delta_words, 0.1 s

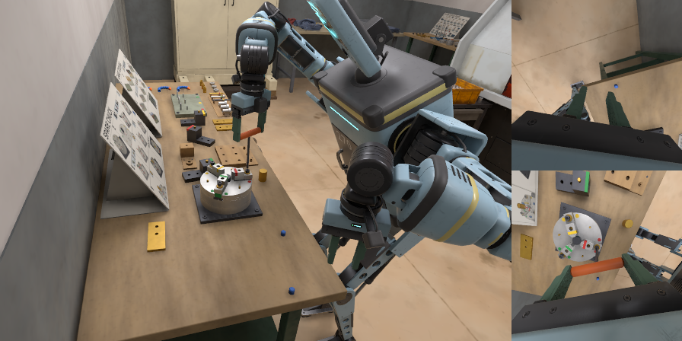R 12 424 886, -1 100 0, 69 0 73, 89. L 208 479 463, 0 100 0, -97 0 23, 36. Base. Camera 661, 4 53 85, 100 -8 0

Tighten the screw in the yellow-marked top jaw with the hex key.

R left 7 up 15 away 1 ccw 18 close 10 L right 0 B500500500
